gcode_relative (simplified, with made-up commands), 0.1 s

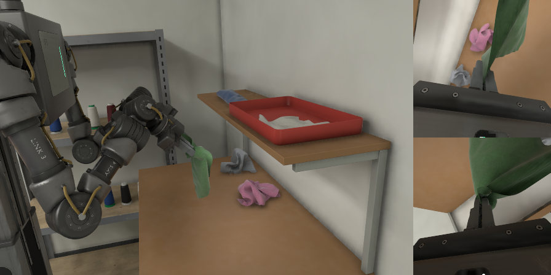R 491 -100 281, 67 16 -73, 19 91 38, 3. L 496 93 276, 69 -20 -70, -73 -18 -66, 2. Base. Camera 358 -959 592, 20 93 -30, 97 -23 -7

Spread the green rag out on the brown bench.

T1 G91 G1 X0.3 Y0.4 Z-0.4 A0.0 B-0.2 C-0.2 S31.7
T2 G91 G1 X0.1 Y-0.9 Z0.5 A0.0 B0.0 C0.0 S0.0
